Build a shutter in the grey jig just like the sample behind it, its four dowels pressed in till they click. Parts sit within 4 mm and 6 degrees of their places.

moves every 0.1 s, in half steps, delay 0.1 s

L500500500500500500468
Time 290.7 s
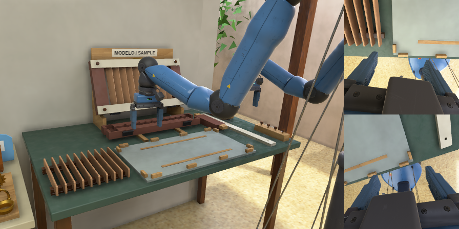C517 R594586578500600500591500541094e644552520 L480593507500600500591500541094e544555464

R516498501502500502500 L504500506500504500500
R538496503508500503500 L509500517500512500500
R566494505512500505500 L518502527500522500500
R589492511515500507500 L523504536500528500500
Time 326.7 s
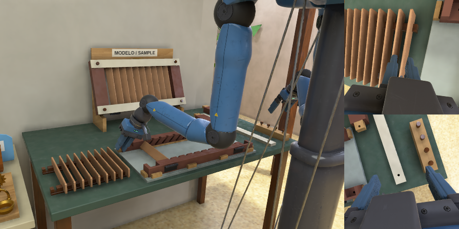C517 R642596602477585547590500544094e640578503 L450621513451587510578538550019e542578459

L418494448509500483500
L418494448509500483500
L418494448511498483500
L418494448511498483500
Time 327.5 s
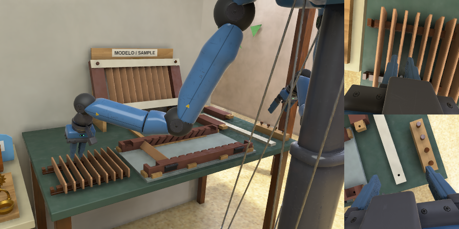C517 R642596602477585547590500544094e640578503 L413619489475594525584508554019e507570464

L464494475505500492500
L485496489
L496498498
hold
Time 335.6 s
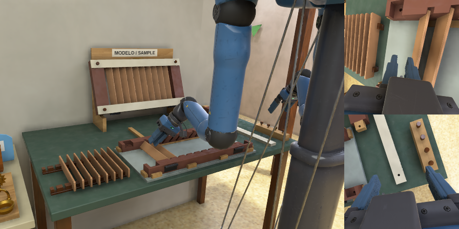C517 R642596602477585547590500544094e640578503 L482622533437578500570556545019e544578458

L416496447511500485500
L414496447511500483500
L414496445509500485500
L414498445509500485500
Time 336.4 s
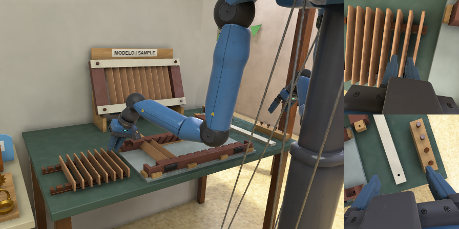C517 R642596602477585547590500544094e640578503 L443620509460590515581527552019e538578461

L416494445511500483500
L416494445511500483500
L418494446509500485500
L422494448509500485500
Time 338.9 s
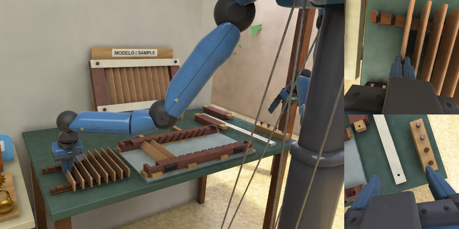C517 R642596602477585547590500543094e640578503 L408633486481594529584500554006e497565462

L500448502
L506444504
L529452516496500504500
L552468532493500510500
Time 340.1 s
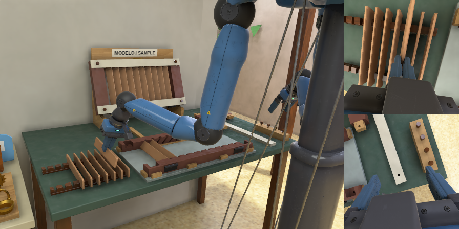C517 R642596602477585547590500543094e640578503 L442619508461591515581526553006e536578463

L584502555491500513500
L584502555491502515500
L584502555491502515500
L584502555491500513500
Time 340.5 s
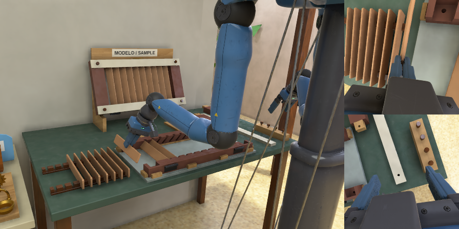C517 R642596602477585547590500543094e640578503 L461620520450586508577540550006e545578457

L584502555491500513500
L584502555489500513500
L586502557489500513500
L586502557491500513500
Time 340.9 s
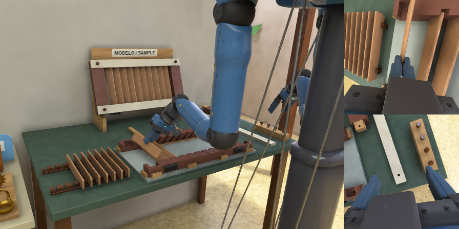C517 R642596602477585547590500543094e640578503 L480620532440580502571552547006e544578457

L584502557491500513500
L586502557489500513500
L582500552489500513500
L575502548491500513500
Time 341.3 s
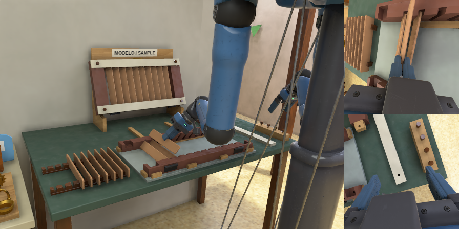C517 R642596602477585547590500543094e640578503 L500620545431572496564564542006e543578467

L555508536493500508500
L534512523496500504500
L513510509
hold
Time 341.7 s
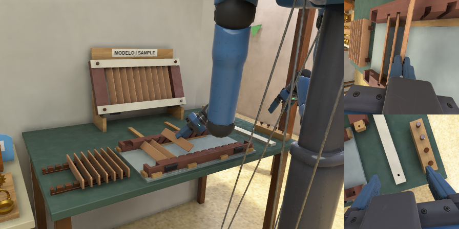C517 R642596602477585547590500543094e640578503 L513622553425566492559571539006e546576478

hold
hold
L496504498
L490510493
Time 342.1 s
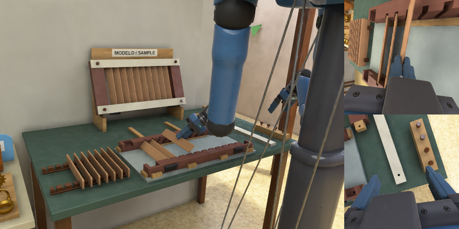C517 R642596602477585547590500544094e640578503 L513622553426567493559571539006e546576479

L489514491
L489514491
L485516491
L483520489
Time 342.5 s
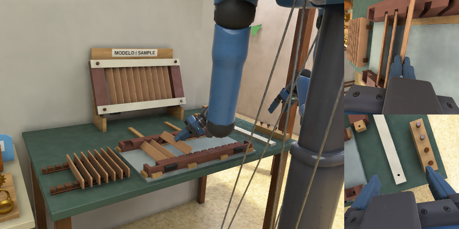C517 R642596602477585547590500544094e640578503 L511625551426566492559571539006e545576477

L481522487
L479524486
L479524486
L483520489
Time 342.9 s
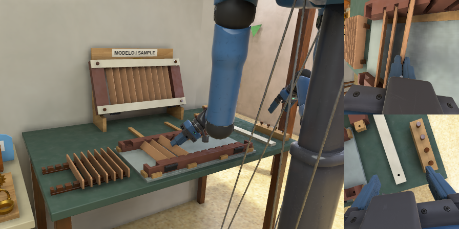C517 R642596602477585547590500544094e640578503 L506630549426566492559571539006e544577475

L490512493
hold
hold
hold
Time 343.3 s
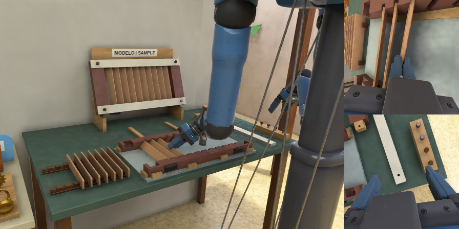C517 R642596602477585547590500543094e640578503 L504633548426566493559571539006e544577474

L498504496500500500513
hold
hold
hold
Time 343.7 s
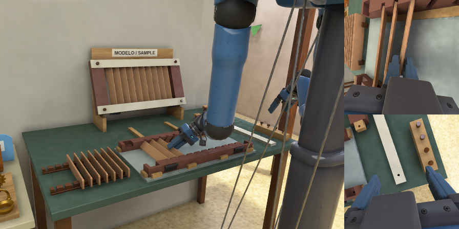C517 R642596602477585547590500544094e640578503 L504633547426566492559571539019e544577474

L502496502
L515480511
L527464518
L519452512502500496500
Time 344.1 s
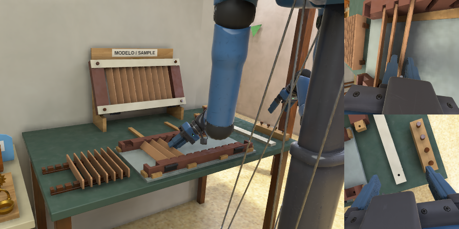C517 R642596602477585547590500544094e640578503 L506630549426566493559571539019e544577474

L498450500505500492500
L460468475507500488500
L425490452511500485500
L412496443511500483500
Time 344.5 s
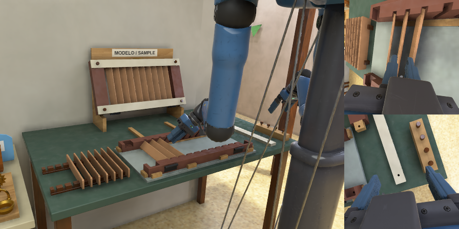C517 R642596602477585547590500544094e640578503 L502622546431572496564564542019e544577470

L412496443511500483500
L414496445511500485500
L416496445511500485500
L416496445511500485500
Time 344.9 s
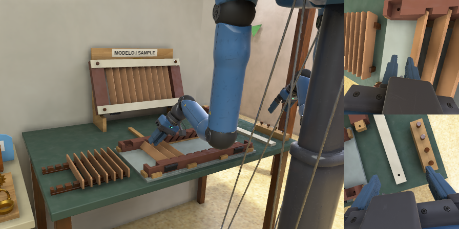C517 R642596602477585547590500544094e640578503 L482622533441581503572551547019e544578458

L414496443511500485500
L412496443511500483500
L412496443509500483500
L412494445509500485500
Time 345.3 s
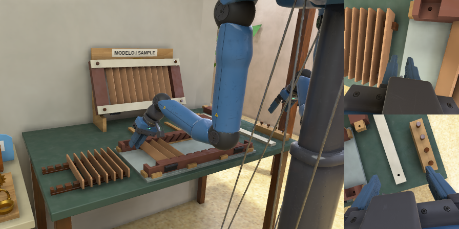C517 R642596602477585547590500544094e640578503 L463621521453588510578536550019e545578456

L414496445511500485500
L414496445511500483500
L414494445509498483500
L414494445509498485500
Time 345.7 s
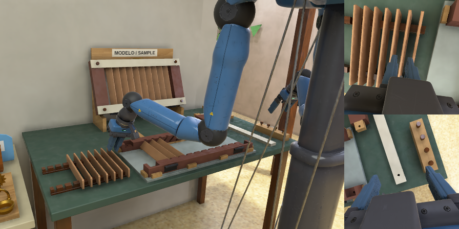C517 R642596602477585547590500544094e640578503 L443620508465592518582521553019e537578462

L414494443509500485500
L418494446509500485500
L424494450509500485500
L441494461507500488500
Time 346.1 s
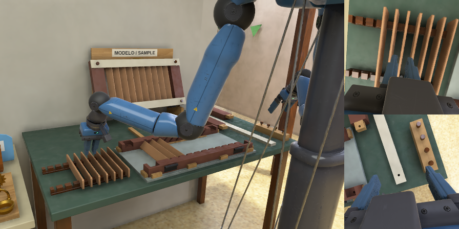C517 R642596602477585547590500544094e640578503 L424619496476594525584507554019e518574465

L460494475505500492500
L481496487
hold
L502500500500498500500
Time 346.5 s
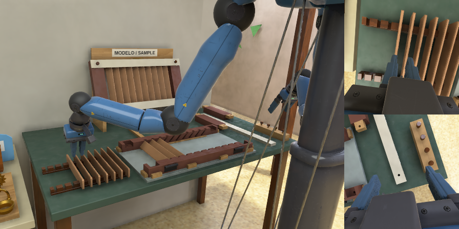C517 R642596602477585547590500544094e640578503 L417618491481594528584500554019e507570464

L502500502
hold
L498502500
L494514496
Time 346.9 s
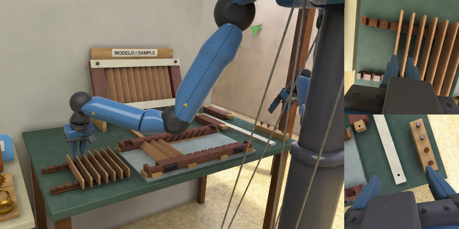C517 R642596602477585547590500544094e640578503 L417618492481594528584500554019e507570464

L488528493
L487540493
L488544493
L492542495
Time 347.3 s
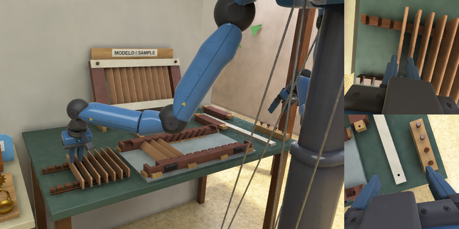C517 R642596602477585547590500544094e640578503 L415625490481594528584500554019e505569463

L498536498500500500481
L500528498
L500518500
L502508500
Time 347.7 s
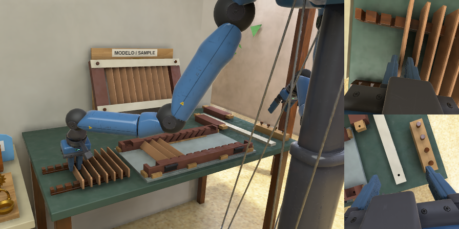C517 R642596602477585547590500544094e640578503 L414633490482594529584500554011e504569463

hold
L502504500500500500500
hold
hold
L502486500
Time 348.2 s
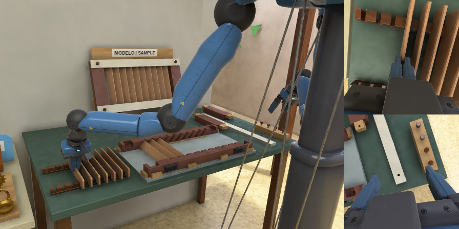C517 R642596602477585547590500544094e640578503 L414633490481594528584501554006e504569463

L502466500
L500448500
L506442502
L529450518498500504500
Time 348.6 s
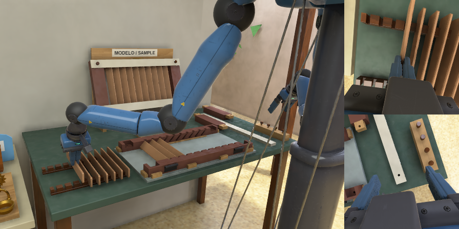C517 R642596602477585547590500543094e640578503 L414625490481594528584501554006e505569463

L553466536493500510500
L573484548491500513500
L584498555491500515500
L588504557491500515500
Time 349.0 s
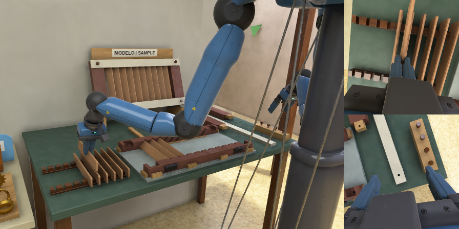C517 R642596602477585547590500543094e640578503 L427619498473594523583510554006e517574465

L588504557491500515500
L586502557491500515500
L586502557491500513500
L586502557491502513500
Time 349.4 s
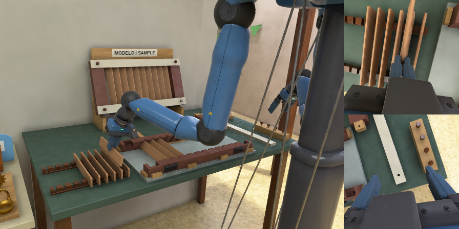C517 R642596602477585547590500543094e640578503 L447619511462591516581525553006e536578463

L586502557491502515500
L588502555491500515500
L588504555491500513500
L586502557491500513500
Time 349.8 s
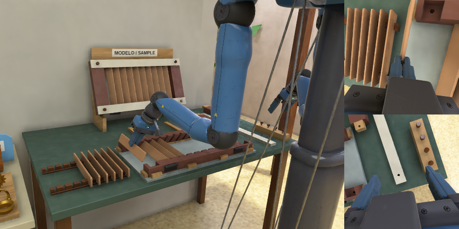C517 R642596602477585547590500543094e640578503 L466620524451587509577538551006e545578457

L586502557491500513500
L586502557491500513500
L586502557489500513500
L588502557489500513500
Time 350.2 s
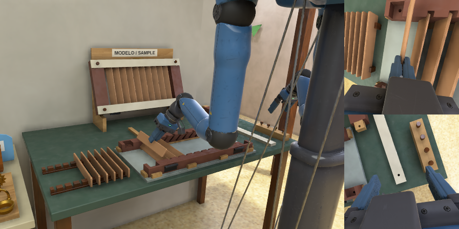C517 R642596602477585547590500543094e640578503 L486620536441581503572551548006e544578457

L588502557489500515500
L588502557489500513500
L586500559489500513500
L584500557489500513500
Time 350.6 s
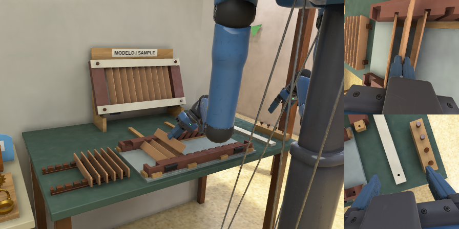C517 R642596602477585547590500543094e640578503 L506620549432573496565563543006e543577469

L578502550491500511500
L555508536493500508500
L532512523496500504500
L515510509
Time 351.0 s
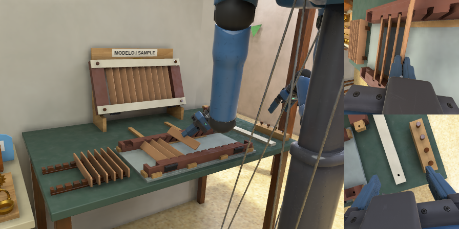C517 R642596602477585547590500543094e640578503 L520622559426567492559571539006e548574484

hold
hold
hold
L496504498
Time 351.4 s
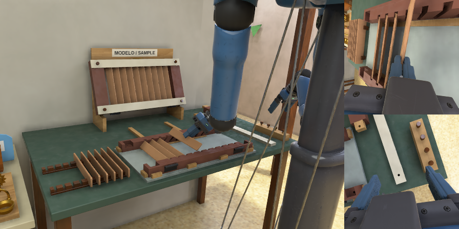C517 R642596602477585547590500544094e640578503 L521622559426567492559571539006e549574486

L490510493500502502500
L489512491
L487512491500500500500
L485516489
